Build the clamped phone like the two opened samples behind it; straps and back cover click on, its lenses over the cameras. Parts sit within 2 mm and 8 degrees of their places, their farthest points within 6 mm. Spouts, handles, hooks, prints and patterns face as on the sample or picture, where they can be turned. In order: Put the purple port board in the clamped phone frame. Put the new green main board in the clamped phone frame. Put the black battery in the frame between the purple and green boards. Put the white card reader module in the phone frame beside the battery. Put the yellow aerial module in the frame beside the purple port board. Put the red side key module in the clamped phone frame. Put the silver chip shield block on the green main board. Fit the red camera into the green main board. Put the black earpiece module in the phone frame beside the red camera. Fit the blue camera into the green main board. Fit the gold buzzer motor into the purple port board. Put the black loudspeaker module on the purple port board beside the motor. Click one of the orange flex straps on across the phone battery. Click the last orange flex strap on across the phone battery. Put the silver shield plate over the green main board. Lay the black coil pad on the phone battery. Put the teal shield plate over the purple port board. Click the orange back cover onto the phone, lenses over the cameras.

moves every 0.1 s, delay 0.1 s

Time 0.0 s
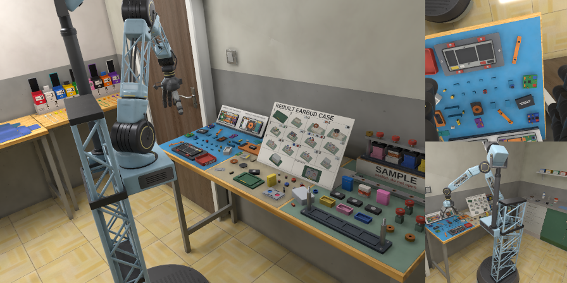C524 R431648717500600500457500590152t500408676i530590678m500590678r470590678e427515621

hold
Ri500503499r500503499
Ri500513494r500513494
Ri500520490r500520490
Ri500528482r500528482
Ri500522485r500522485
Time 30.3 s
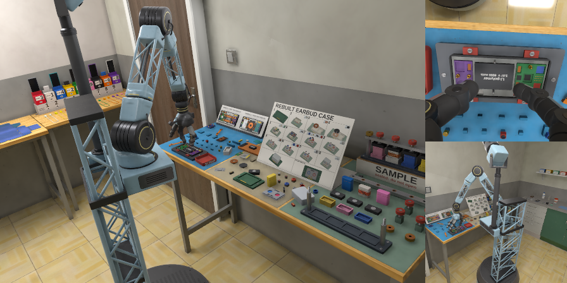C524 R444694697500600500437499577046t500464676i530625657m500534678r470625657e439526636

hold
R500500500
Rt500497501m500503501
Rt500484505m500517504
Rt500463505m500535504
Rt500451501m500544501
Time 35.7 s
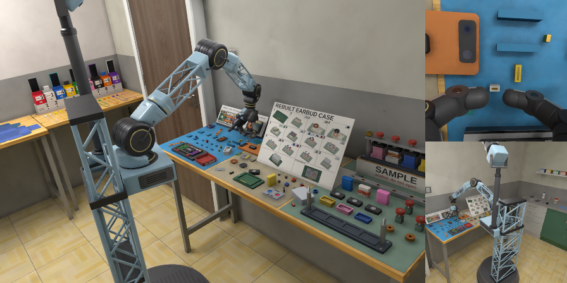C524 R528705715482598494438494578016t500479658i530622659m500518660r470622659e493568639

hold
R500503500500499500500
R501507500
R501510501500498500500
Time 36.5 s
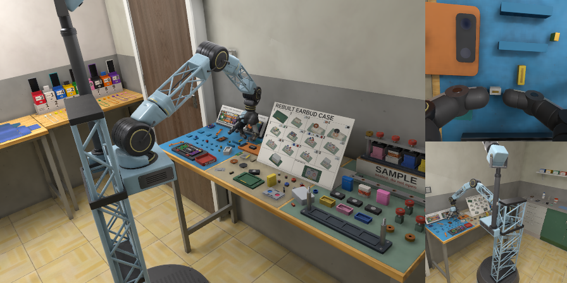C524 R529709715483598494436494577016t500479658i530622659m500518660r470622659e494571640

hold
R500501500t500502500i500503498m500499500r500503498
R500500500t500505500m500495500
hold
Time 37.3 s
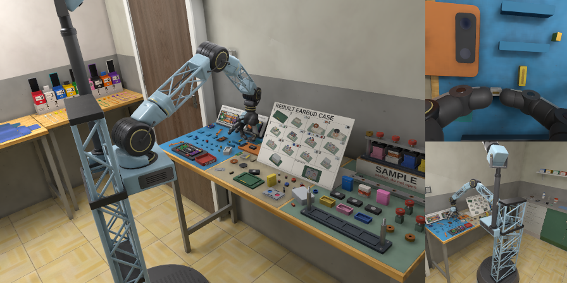C524 R529710715483598494436494577008t500483658i530624657m500514661r470624657e494571640

Rt500499499i500494505r500494505
Rt500501499i500494505m500497498r500494505
Ri500497502m500498499r500497502
Ri500497502r500497502
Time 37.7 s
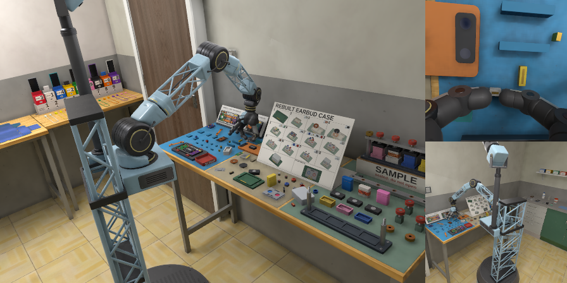C524 R529710715483598494436494577008t500482658i530618662m500514660r470618662e494571640

hold
R500498500i500498502r500498502
R500494500
R495486499
R487475496
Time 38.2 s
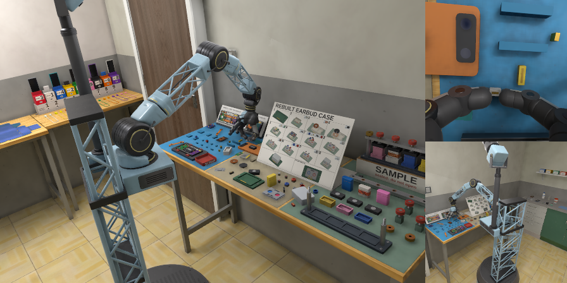C524 R529708715483598494436494577008t500482658i530616664m500514660r470616664e494571640

R472469493
R456471490
R442480487
R436490486
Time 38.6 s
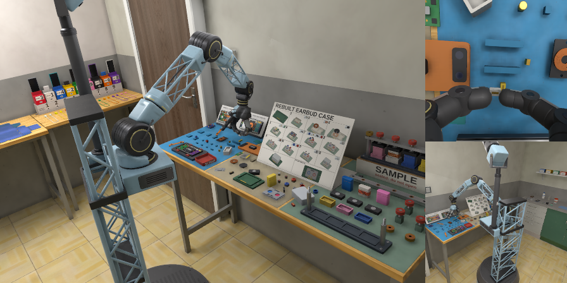C524 R519699712483598494436494577008t500482658i530616664m500514660r470616664e488559636

R433497485
R433500485
R433500485
R433499485
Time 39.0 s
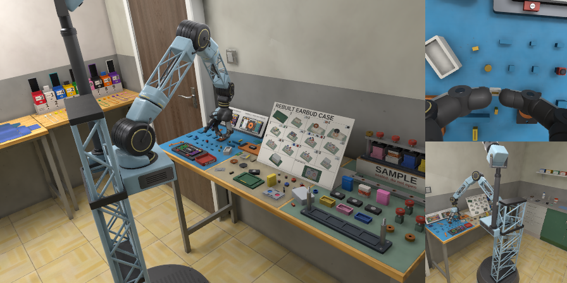C524 R489696706483598494436494577008t500482658i530616664m500514660r470616664e477546634

R435500485499501500500
R438502485e470483504
R447507488e476490507
R462514491e487499510
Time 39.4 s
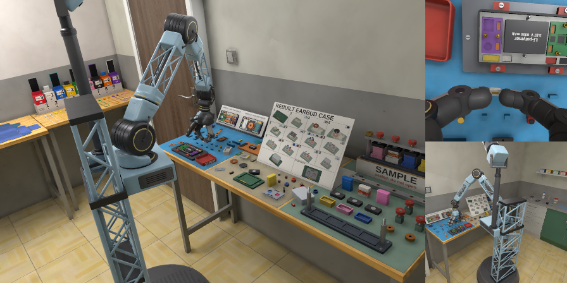C524 R463697699484598494437494578008t500482658i530616664m500514660r470616664e465537634

R478516495e496505510
R491514497e502507508
R497507499e503505504
Re502502501
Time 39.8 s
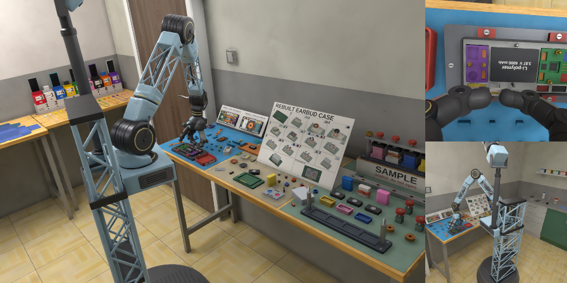C524 R455703697484598494437495578008t500482658i530616664m500514660r470616664e461538638

hold
R500500500
hold
R500501500
R500502500
R500504499500499501500
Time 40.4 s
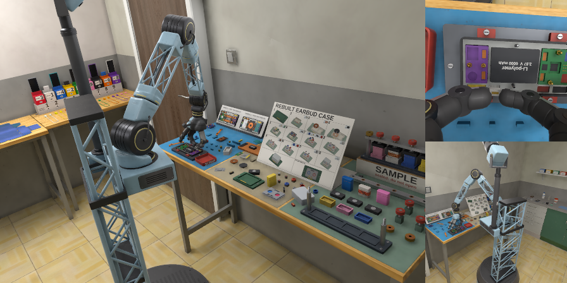C524 R455703697483598494437494578008t500482658i530616664m500514660r470616664e461538638

R500505499
R500505500
R500504501
R501503501
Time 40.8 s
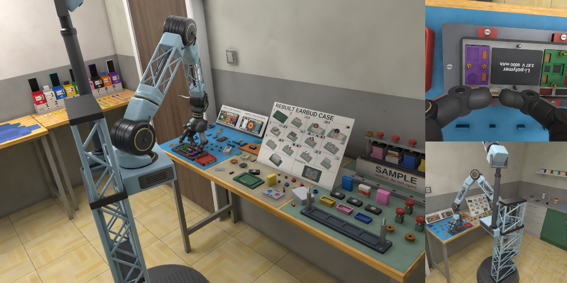C524 R455705697482598493437494577008t500482658i530616664m500514660r470616664e463540639

R501503500
hold
R500501500
hold
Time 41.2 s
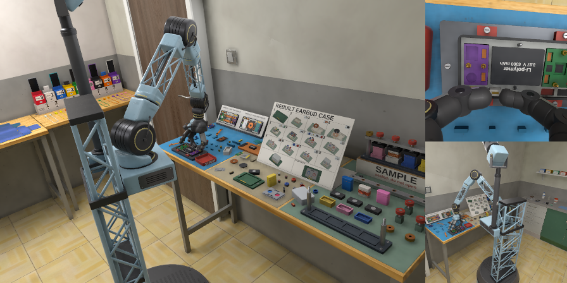C524 R455706697482598493437494577008t500483657i530616664m500514660r470616664e463540640

hold
Rt500501500m500499499
R500500500t500500501m500499500
Rt500499500m500501500
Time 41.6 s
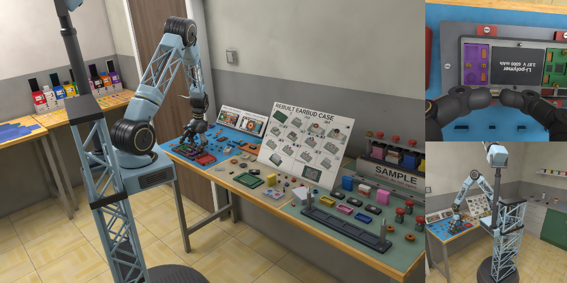C524 R455706697483598493437494577008t500483657i530616664m500514660r470616664e463540640

hold
Rt500498500m500502500
Rt500497500m500502500
Rt500497500m500502500
Rt500497500
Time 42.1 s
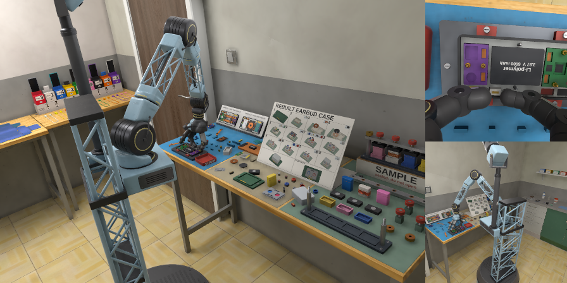C524 R455706698482598493437494577011t500482657i530616664m500515660r470616664e463540640

R500498500
R500495500
R504489501i500502498m500501500r500502498
R510481502500501499500t500501501i500505496r500505496
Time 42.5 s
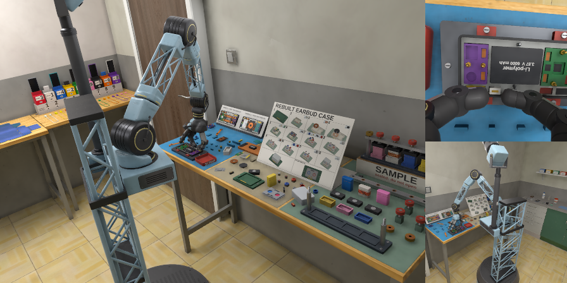C524 R455705698482598493437494577014t500479657i530616664m500517660r470616664e463540639

R522477506501502498500i500509493m500499499r500509493
R536481511501503498500t500502500i500504497m500497499r500504497
R549489515502504497500t500502500i500504496m500499500r500504496
R556496517502505496500i500501499m500499500r500501499
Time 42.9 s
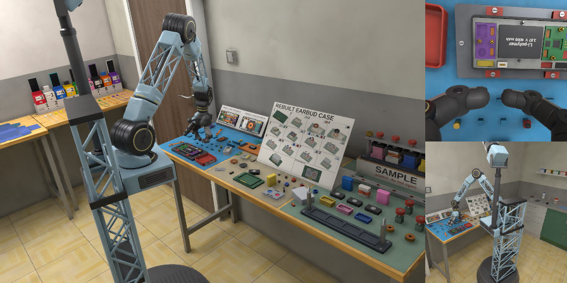C524 R466697701485599495439494579012t500480658i530623659m500516660r470623659e463537635

R558499517502505495500i500500499m500499500r500500499
R559500518502505495500i500503497m500499500r500503497
R561501518502504495500t500501500i500505496m500501500r500505496
R560500518503504495500i500505496r500505496e514516506
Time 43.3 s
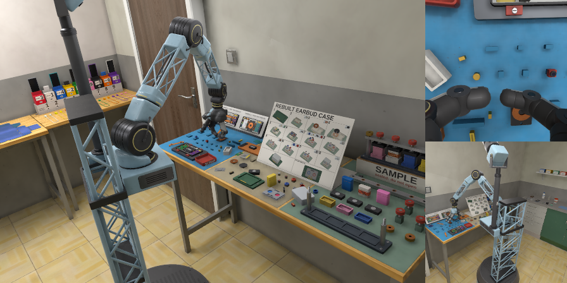C524 R489697709490600499444496583010t500481658i530620661m500515660r470620661e470541636

R558502517503505495500i500505496r500505496
R553507516502505495500
R544513513502504496500
R531520510502502497500
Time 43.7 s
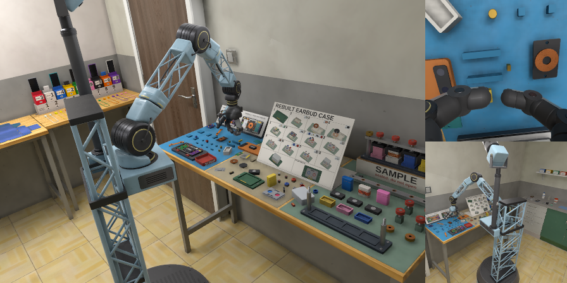C524 R512698715496600502449497586011t500482658i530625657m500516660r470625657e476549638

R517519506501501498500
R506514503
R501507500
hold
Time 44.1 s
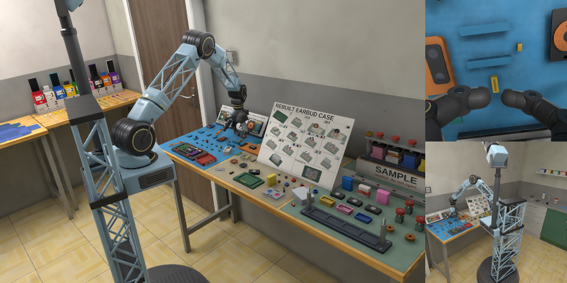C524 R519705718498600503450497587011t500482658i530625657m500516660r470625657e480556642

hold
hold
R499504500
R500507500
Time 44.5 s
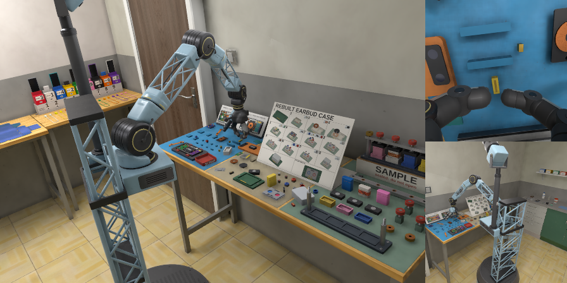C524 R519705718498600503450497587011t500482658i530625657m500516660r470625657e480556642

R500510500
R500509501501500499500
R499507500
R500505500
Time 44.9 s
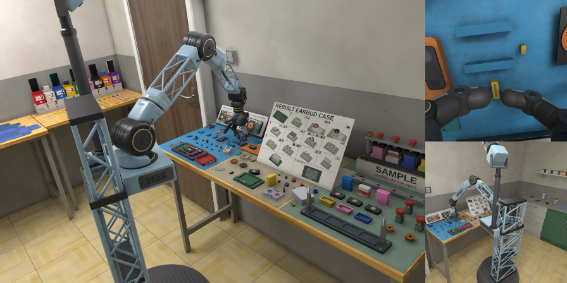C524 R519709718499600503450496587011t500482658i530625657m500516660r470625657e481558643

R500503500
hold
hold
Rt500503500m500497500
Rt500505500m500495500
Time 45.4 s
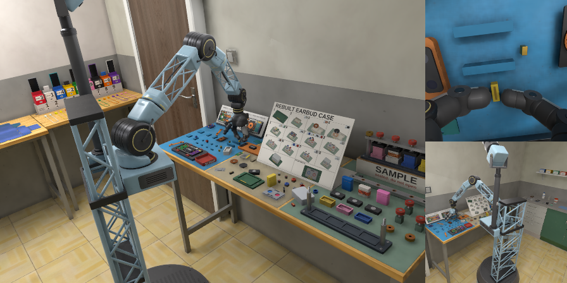C524 R519710718499600504450496587011t500482658i530625657m500516660r470625657e481559643

hold
Rt500504500m500495500
Rt500504500m500495500
Rt500499500m500500501
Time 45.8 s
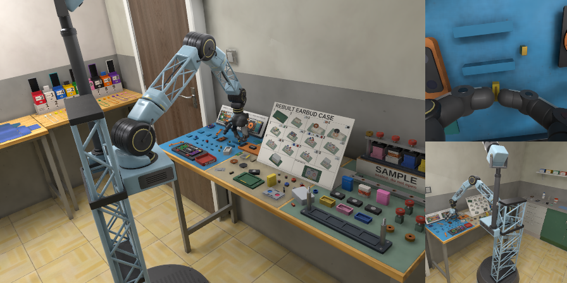C524 R519710718499600504450496587002t500486658i530625657m500512660r470625657e481559643

Rt500500499i500497503m500498498r500497503
Ri500495504r500495504
Rt500502499i500495505m500497498r500495505
hold
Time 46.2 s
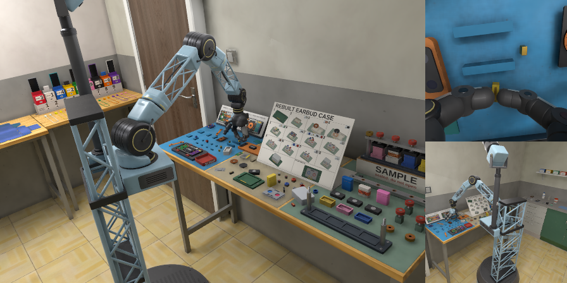C524 R519710718499600504450496587002t500486658i530624657m500511660r470624657e481559643

Ri500496503m500498500r500496503
Ri500497502r500497502
hold
Ri500498501r500498501
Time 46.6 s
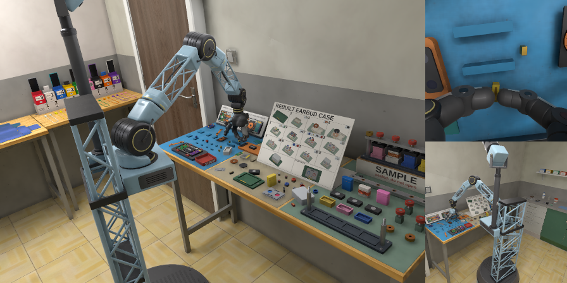C524 R519710718499600504450496587002t500486658i530617663m500511661r470617663e481559643

R500496500
R499491499500499500500
R494479497500495500500
R486469494500489500500
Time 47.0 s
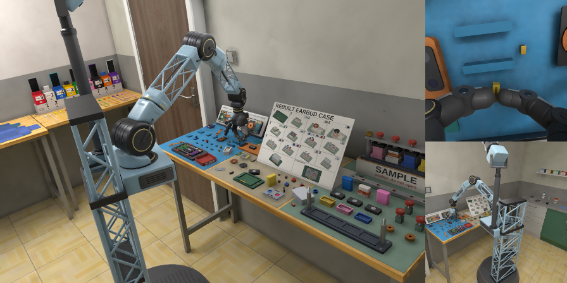C524 R518708718499600504450496586002t500486658i530615664m500511661r470615664e481558643

R475467489500479501500
R465472485500471501500
R459484482500465501500
R455492481500463501500
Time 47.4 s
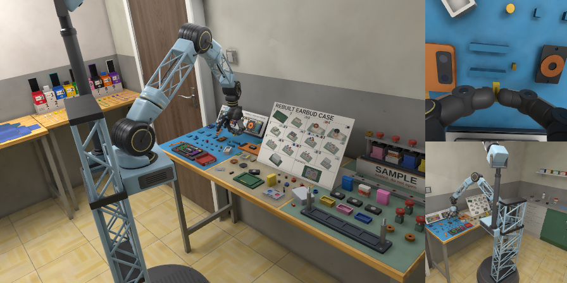C524 R511698715498600504434496575002t500486658i530615664m500511661r470615664e478547635

R454499480499462501500
R455500481499462501500
R455500482500462501500
R455500481500463501500
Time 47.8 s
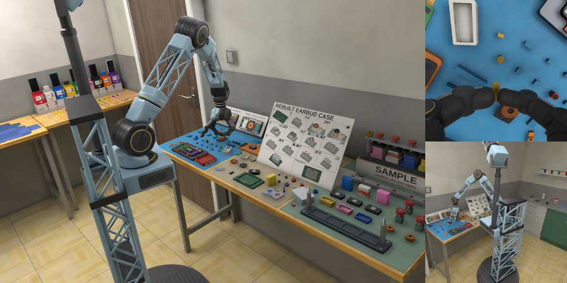C524 R492695706496600501403496526002t500486658i530615664m500511661r470615664e476541629

R456500480500463501500
R455500481499463501500e494492495
R456503482499464501500e494494498
R459506484499467501500
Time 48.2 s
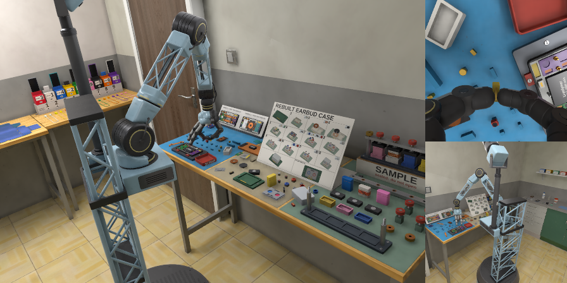C524 R474695698496600499404496473002t500486658i530615664m500511661r470615664e474537625

R468513487499474501500
R478519491500482501500
R488519495500491501500
R496513498
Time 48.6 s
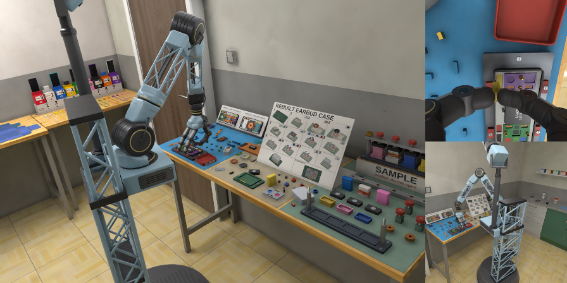C524 R460700692496600497421495439002t500486658i530615664m500511661r470615664e473537627

hold
R500501500500500500500
hold
R500500499
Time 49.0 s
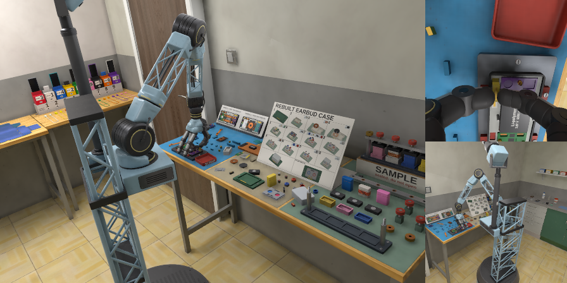C524 R459703692496600497422495437002t500486658i530615664m500511661r470615664e473539629

Rm500496498
hold
hold
R500502500
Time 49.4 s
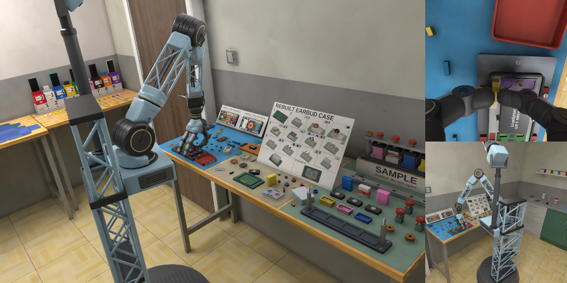C524 R459703692496600497423495437002t500486658i530615664m500511661r470615664e473539629

R501504500
R501505500
R500505500
R499504500
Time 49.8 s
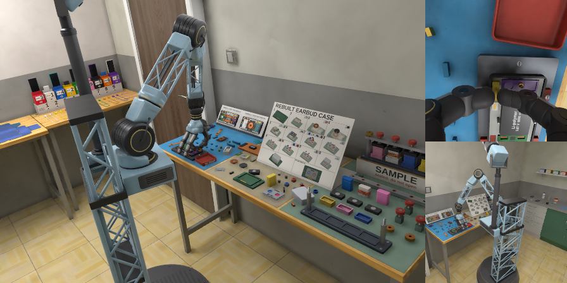C524 R460705692496600496423495437002t500486658i530615664m500511661r470615664e474540630

R499504501
hold
R500502500
hold
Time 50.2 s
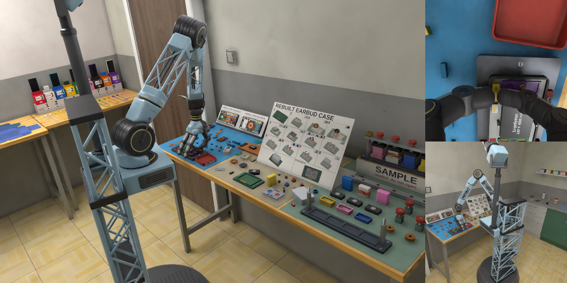C524 R459706692496600496423494437002t500486658i530615664m500511661r470615664e474541631

hold
hold
Rt500501500m500498499
Rt500500499m500499500
Rt500499500m500501500
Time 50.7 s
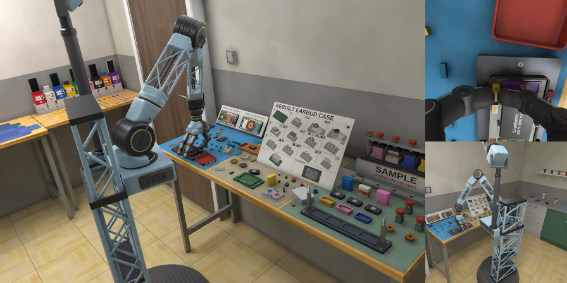C524 R459706692496600497423495437002t500486658i530615664m500511661r470615664e474541631

hold
Rt500498500m500502500
Rt500497500m500502500
Rt500497500m500502500
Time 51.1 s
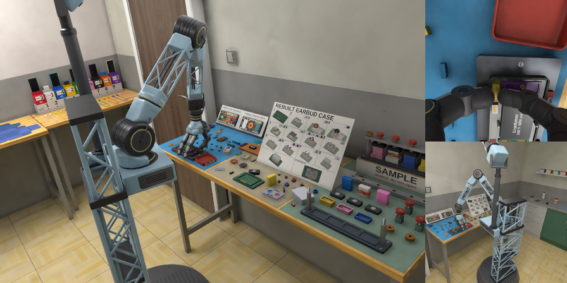C524 R459706692496600497423495437004t500485658i530615664m500512661r470615664e474541631

Rt500497501
R500498500m500501500
R500495500t500498501
R500486499500501500500t500496500i500502499m500504499r500502499
R500474499t500495500i500506496m500506500r500506496
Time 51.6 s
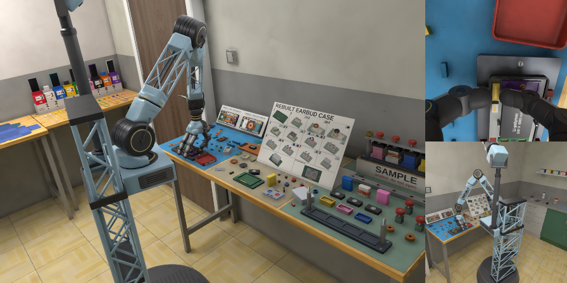C524 R459706692496600497423495437008t500483658i530615664m500514661r470615664e474541630

R503464495499505499500t500496500i500507495m500505500r500507495
R508460488499512499500i500506495m500503500r500506495
R514459479498520499500
R520459471498528500500
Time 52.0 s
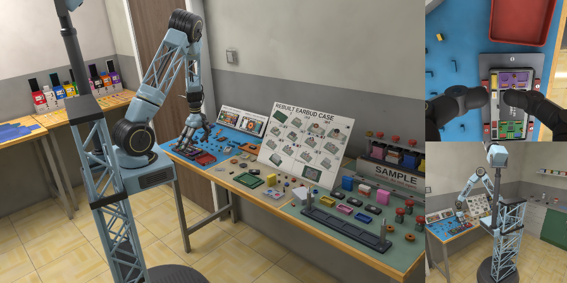C524 R460695691497600496420495441017t500479658i530622660m500519661r470622660e470532622

R523462466497533500500i500503497r500503497
R524468464497536500500
R524478464496536500500i500504496r500504496
R525489464496536501500i500504496r500504496
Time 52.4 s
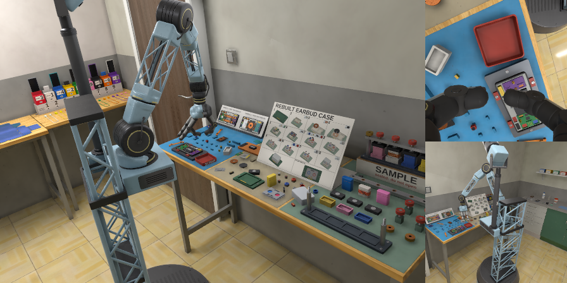C524 R469678677495600495402495483018t500478658i530622660m500519660r470622660e462521606

R525497464496536501500
R526500464496536501500i500503497r500503497
R524500463497536501500
R525500463497536502500
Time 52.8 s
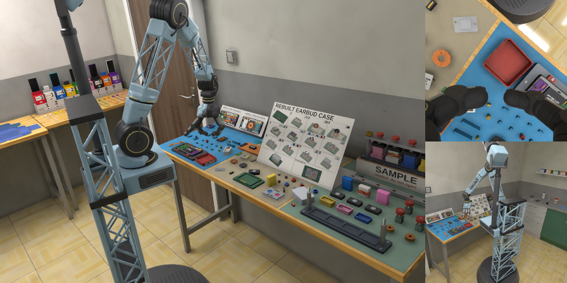C524 R479675663491599494406494534018t500478658i530622660m500519660r470622660e459517599

R525500463498536502500
R525500464498536502500i500503497r500503497
R525500463498536502500
R525500463498536503500
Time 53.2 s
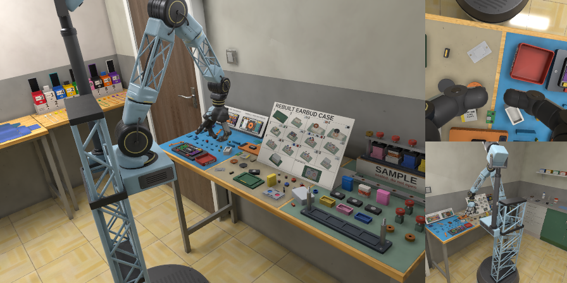C524 R490675649486599497435493575018t500478658i530621661m500519660r470621661e459515592

R525500463499535503500i500503497r500503497
R525500463499535503500
R525500463499536503500i500503497r500503497
R525500463500536503500i500503497r500503497
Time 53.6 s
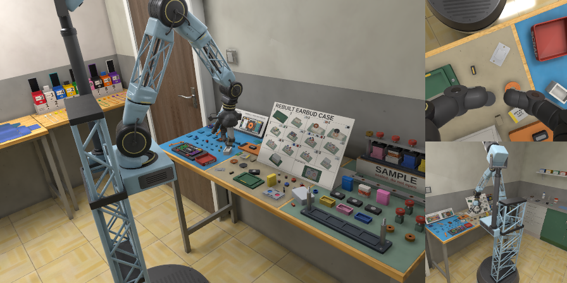C524 R500675634482598504479492598018t500478658i530619662m500519660r470619662e460514585

R524500462500536503500i500503497r500503497
R524500462500536503500i500507494r500507494e501499487
R524500463501536502500
R524500464501535502500i500507494r500507494
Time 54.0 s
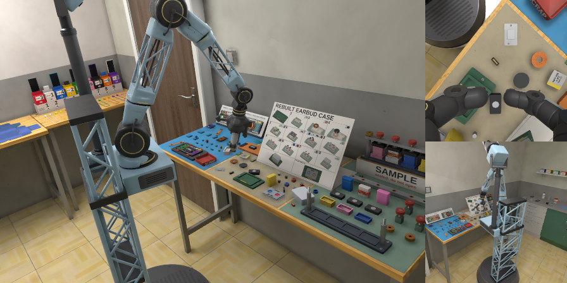C524 R510675619482597514531493595018t500478658i530618663m500519660r470618663e462514579

R523500462502536502500
R524500463502536502500
R524500463502536501500
R523500463502535501500
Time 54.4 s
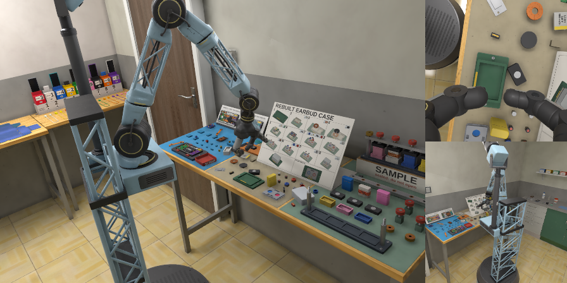C524 R520675604488596524573492568018t500478658i530625657m500519660r470625657e463514572

R523500463502536501500
R523501463503536500500
R523500464503536500500
R522500463502536500500
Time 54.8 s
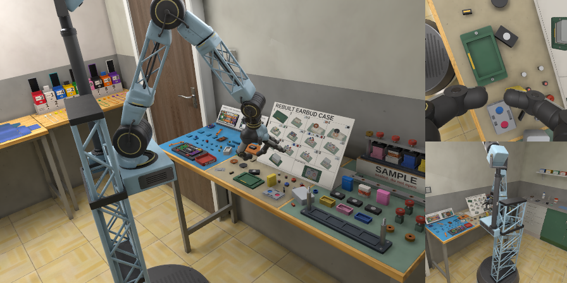C524 R529675592499595530595492530018t500478658i530625657m500519660r470625657e463514566

R523500464502536499500
R523501465502536498500
R523500464502536498500
R523500464502536498500
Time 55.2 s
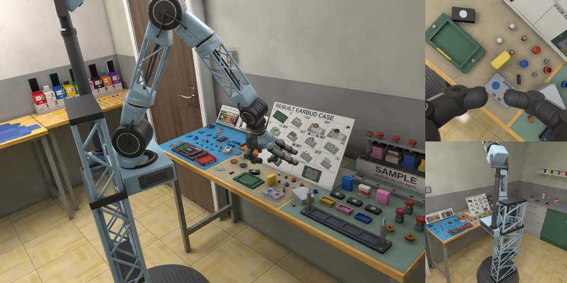C524 R540675575517594530596492473018t500478658i530625657m500519660r470625657e463515562

R523504465502536498500
R523511465502536497500
R521517469501533497500
R518521474500528498500
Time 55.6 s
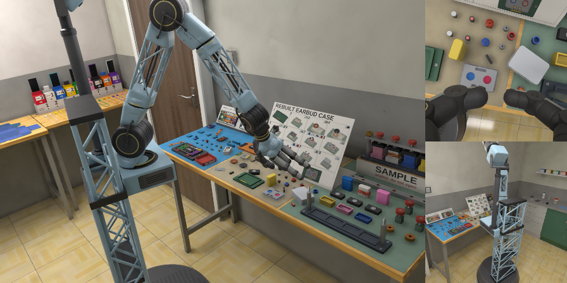C524 R550677561532593521571492430018t500478658i530625657m500519660r470625657e466516559

R516521478500524498500
R513520482500519498500e516513472
R509515488500512498500e510511470
R505511494500507499500e506508476
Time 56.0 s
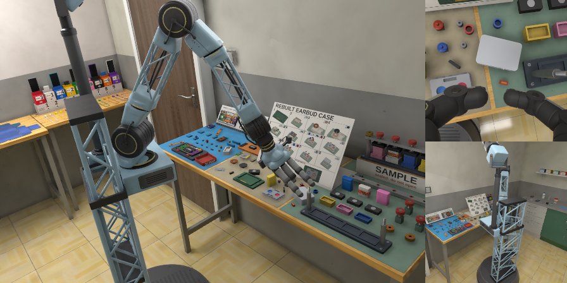C524 R557685551539592509541491409018t500478658i530625657m500519660r470625657e473521552

R503509497500505500500e508506495
R503509495500505500500e512505514
R505509496500505499500e514505523
R504509495499505499500e514506523
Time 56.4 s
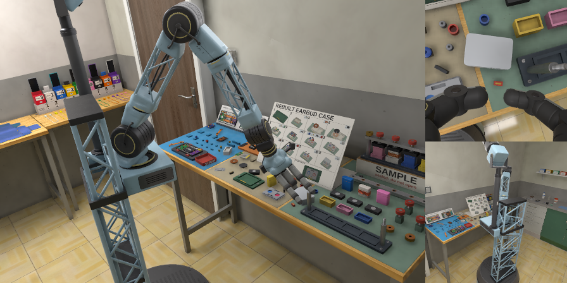C524 R558690548540591506533491406018t500478658i530625657m500519660r470625657e477524548

R504512495499505499500e517508525
R502521497e525514532
R502523499500502500500e526517532
R501516499e518513523
